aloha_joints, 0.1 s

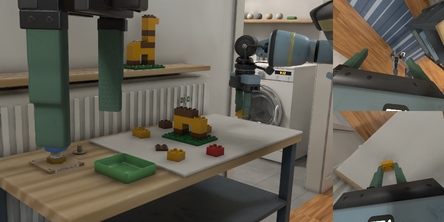R joints 138 107 -105 94 -95 92 -44, 308 -673 860, 1 0 -100, -53 85 -1, 30. L joints -5 127 49 107 120 -87 42, 464 317 1042, 0 0 -100, 0 -100 0, 110. Torso joints 354. Base. Camera 354 602 1103, 16 -97 -20, -99 -16 3
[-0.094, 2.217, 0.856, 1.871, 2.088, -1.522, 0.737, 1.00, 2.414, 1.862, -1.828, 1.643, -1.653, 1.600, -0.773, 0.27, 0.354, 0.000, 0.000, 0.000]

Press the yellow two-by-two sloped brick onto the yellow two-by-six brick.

[-0.095, 2.217, 0.856, 1.871, 2.088, -1.521, 0.737, 1.00, 2.438, 1.827, -1.824, 1.718, -1.641, 1.645, -0.952, 0.00, 0.354, 0.000, 0.000, 0.000]
